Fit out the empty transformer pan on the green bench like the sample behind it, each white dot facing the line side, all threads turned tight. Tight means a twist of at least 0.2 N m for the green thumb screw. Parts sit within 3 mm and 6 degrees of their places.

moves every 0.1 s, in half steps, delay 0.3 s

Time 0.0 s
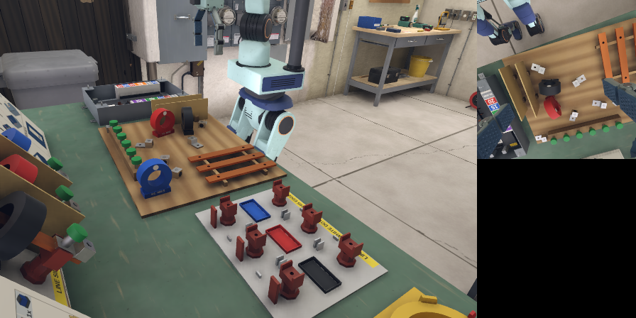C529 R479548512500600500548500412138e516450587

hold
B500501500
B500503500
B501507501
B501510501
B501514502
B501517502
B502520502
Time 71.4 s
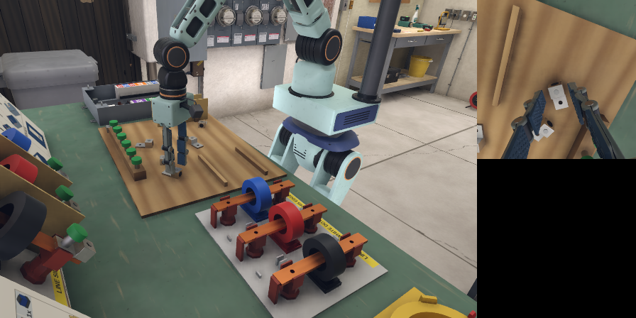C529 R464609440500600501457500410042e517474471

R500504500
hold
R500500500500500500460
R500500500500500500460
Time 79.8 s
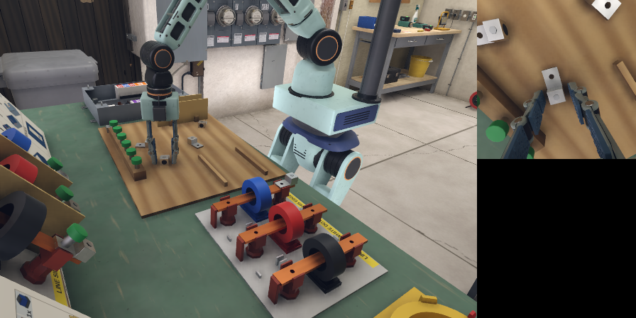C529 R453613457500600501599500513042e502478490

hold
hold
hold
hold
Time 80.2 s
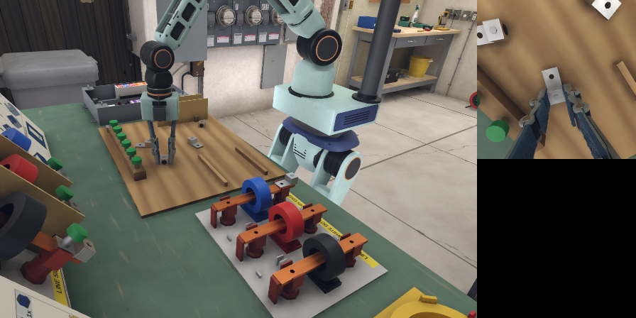C529 R453613457500600501599500513024e502478490

hold
R501482497
R506466491500504500500
R522464467500518500500
R539474439500532500500
R555476412500544500500
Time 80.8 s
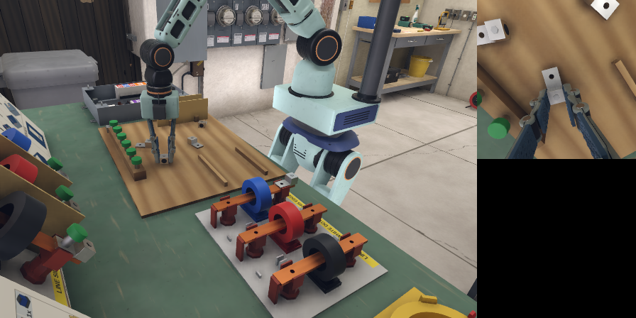C529 R453611456500600500599500513024e502477490

R563476398502552499500
R567474390500556500500
R567476390500556500500
R570474391500556500500
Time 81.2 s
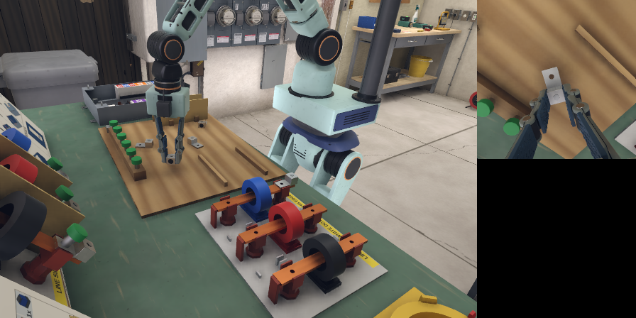C529 R462604442500600500599500486024e509473484

R569474389499558498500
R570476391497558499500
R568478395500556500500
R559482407500548500500
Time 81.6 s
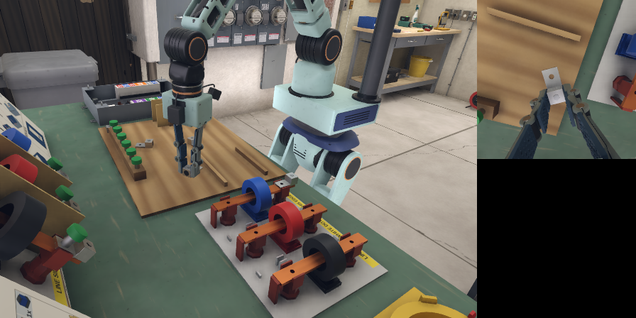C529 R477599418500600501585501447024e520472470

R547490425500538500500
R526504455498524501500
R512520478497512499500
R503520493
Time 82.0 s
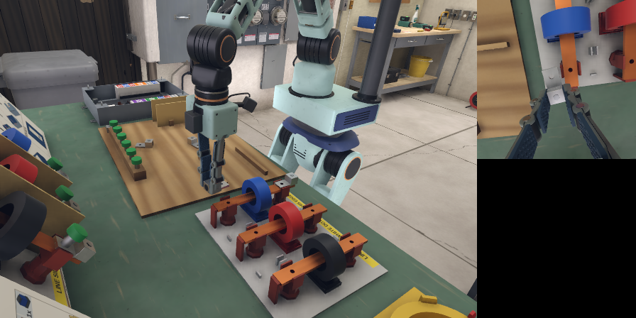C529 R491595397499600501559501419024e530474458

R502512499500502500500
R500504500
hold
hold
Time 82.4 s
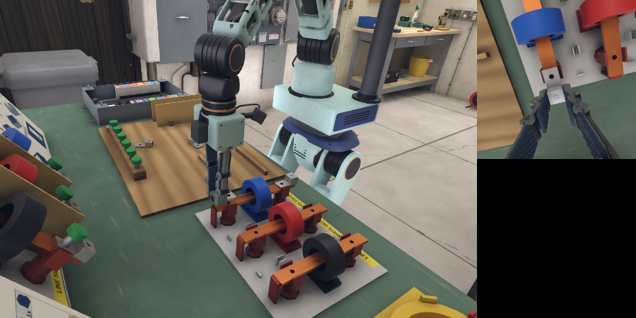C529 R494598392500600500552500414024e532477454

R500500500
R500502500
R500506500
R500510500
R500512500
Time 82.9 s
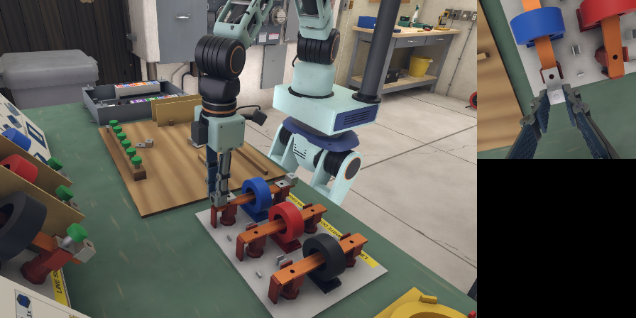C529 R494598392499600501551501414024e532477453

R500512500
R500510500
hold
R501502502
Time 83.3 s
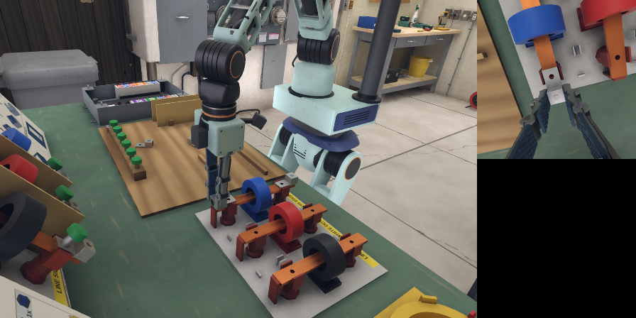C529 R494600392499600501552501414024e531478453

hold
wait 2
R500502500500500500514
hold
hold
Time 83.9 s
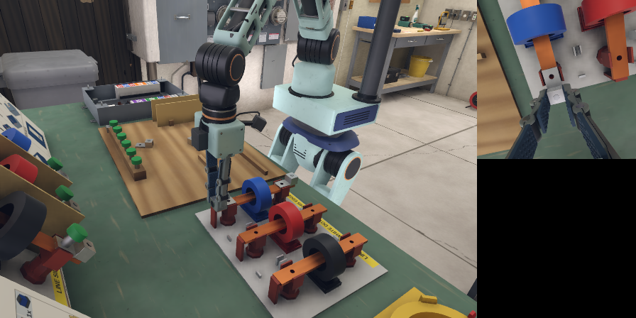C529 R494601392499600500552501414024e531479452

hold
hold
hold
R500488500
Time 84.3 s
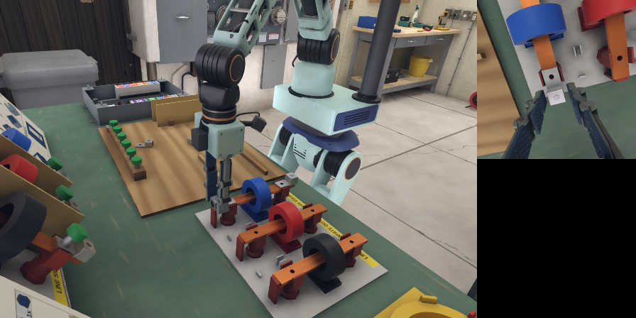C529 R494601392499600500552501414038e531479452

R500466500
R498438501
R496410505
R486418523500504500500
R470452550500508500500
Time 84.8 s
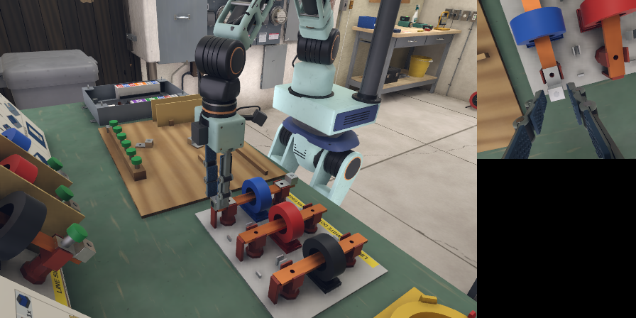C529 R494597392499600500552501414038e532477453

R451490576502512499500
R437514595502516499500
R430526606502518499504
R432528608500518500500
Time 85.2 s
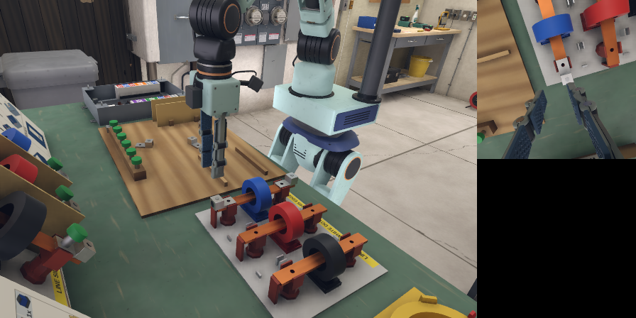C529 R489583399499600500548500412038e534470461

R431528611500518500500
R433528610500518500500
R432528608502516499500
R432530608503516501500
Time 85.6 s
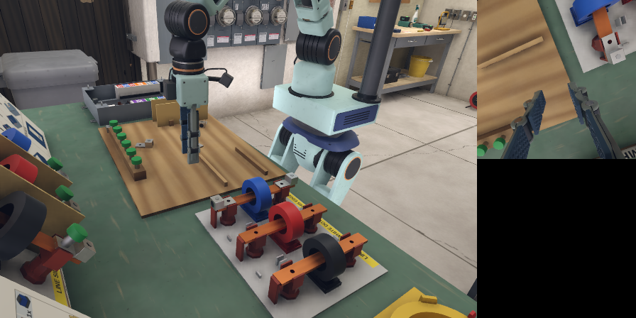C529 R474588422500600500536500407042e529467469

R432528608501518502500
R430528609500518500500
R432528608500518500500
R432530608501518502500
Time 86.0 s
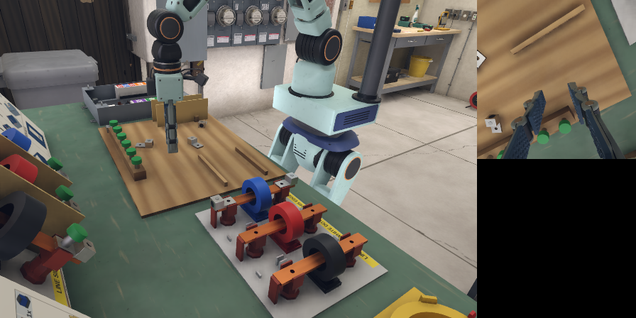C529 R460594446500600501524501403042e521468476

R438526599501516502500
R445522588500514500500
R458516565500510500500
R472510542501506502500
